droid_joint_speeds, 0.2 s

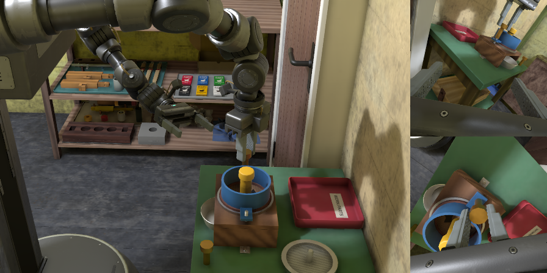R joints 101 0 -133 77 -50 20 -152, 581 -84 140, 0 0 -100, 62 79 0, 27. L joints 2 43 -52 103 8 12 -138, 444 145 61, 67 -74 -9, -71 -67 22, 110. Torso joints 703. Camera 525 -1077 793, -3 85 -52, 100 4 0

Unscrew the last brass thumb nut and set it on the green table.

[0.09, 0.03, 0.05, 0.07, -0.06, 0.04, 0.09, 1.00, 0.00, 0.00, 0.00, 0.00, 0.00, 0.00, 0.00, 0.00, 0.000]
